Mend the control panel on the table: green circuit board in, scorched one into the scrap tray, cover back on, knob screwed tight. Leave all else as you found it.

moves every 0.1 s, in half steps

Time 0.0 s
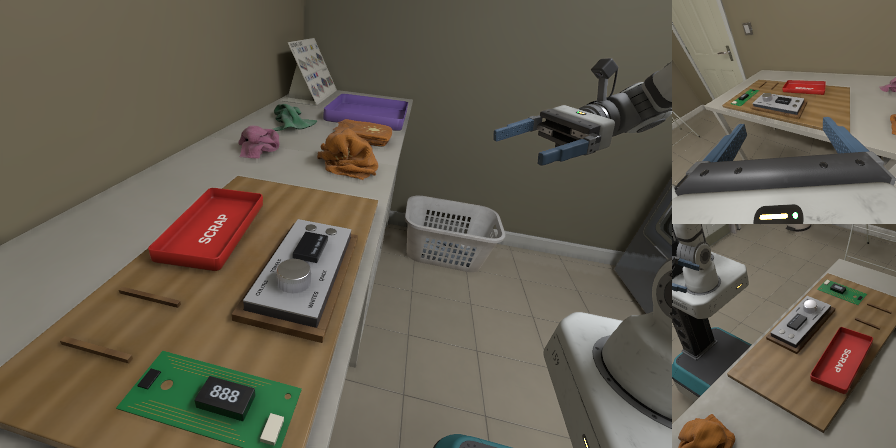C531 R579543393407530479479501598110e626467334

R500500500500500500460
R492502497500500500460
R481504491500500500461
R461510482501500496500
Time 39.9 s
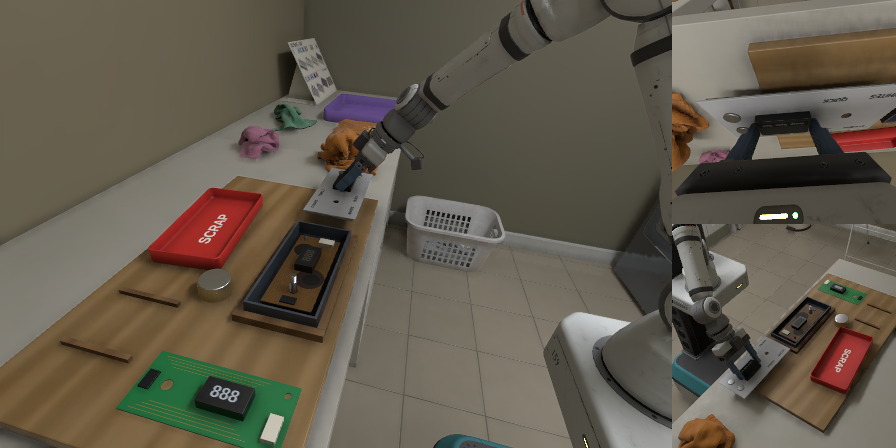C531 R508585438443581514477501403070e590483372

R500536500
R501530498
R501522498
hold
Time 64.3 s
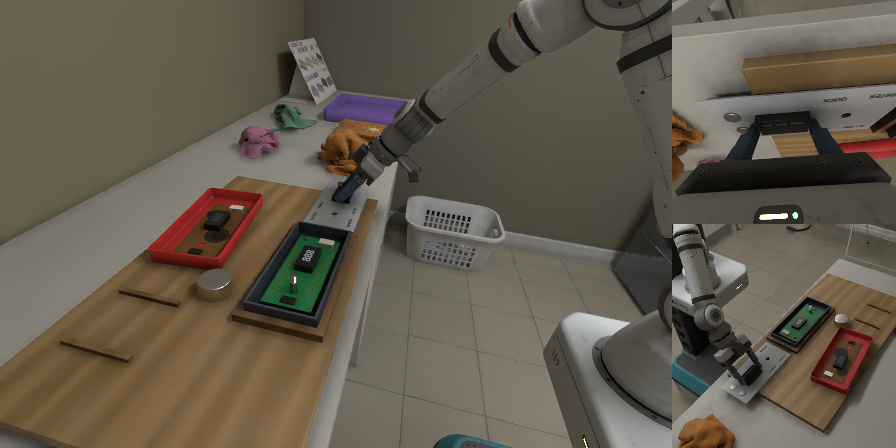C531 R508591438443581514477501403070e588486374

R500472500
R500450497
R497438490
R492444470
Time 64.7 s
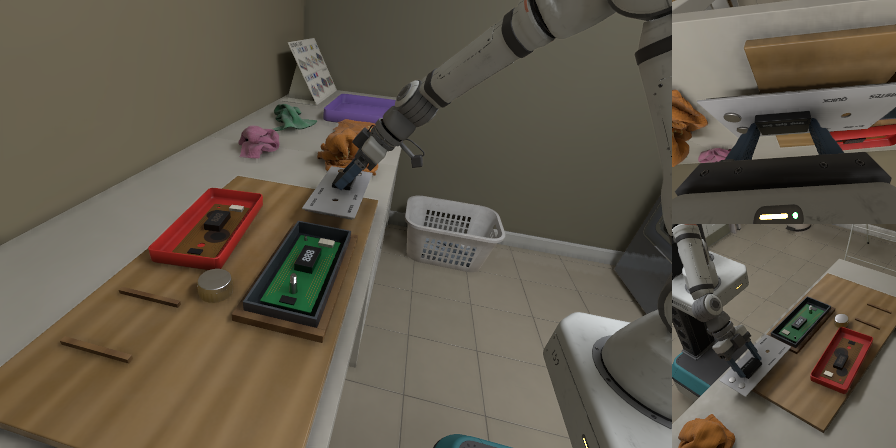C531 R508581436443581514477501403070e591482370

R487462443
R480480416
R476492398
R473496388
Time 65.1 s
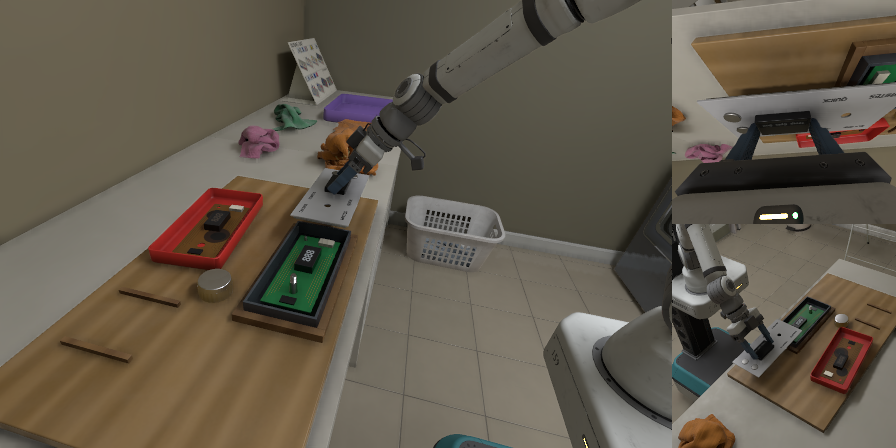C531 R503577418443581515477501403070e593477360

R474498387
R474498387
R474496387
R474496387
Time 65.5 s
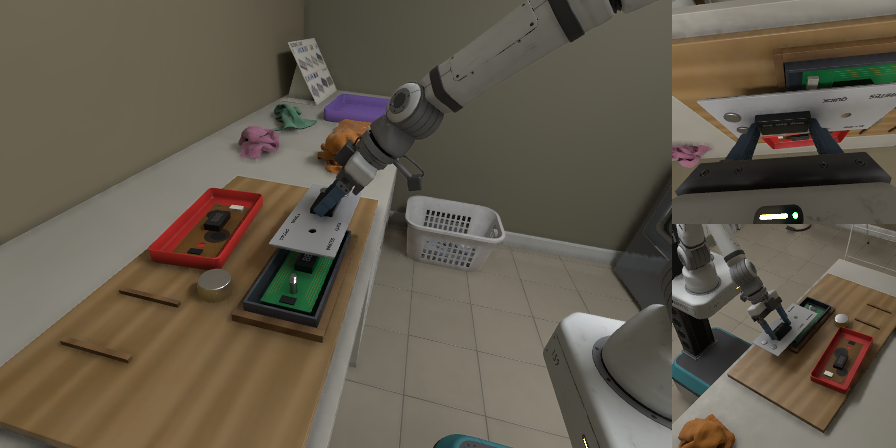C531 R497577393443581515477501403070e594474349

R474496390
R476500403
R481504421
R488510449
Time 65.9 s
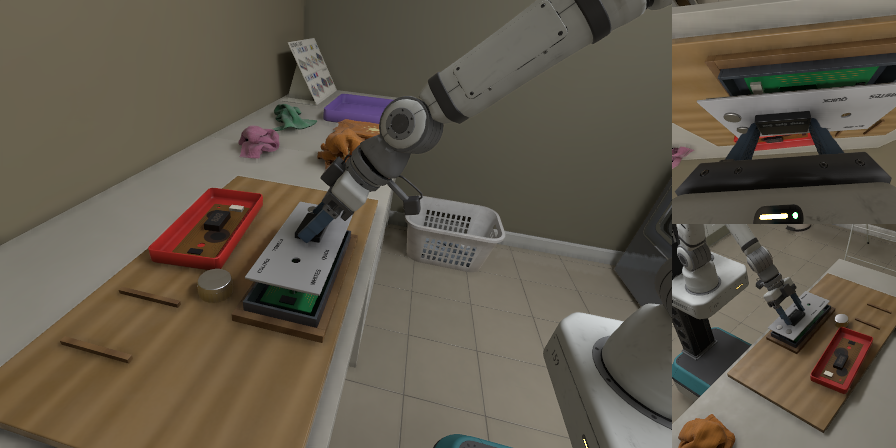C531 R492578375443581515477501403070e594473341

R495514476
R499510494
hold
R501500498
hold
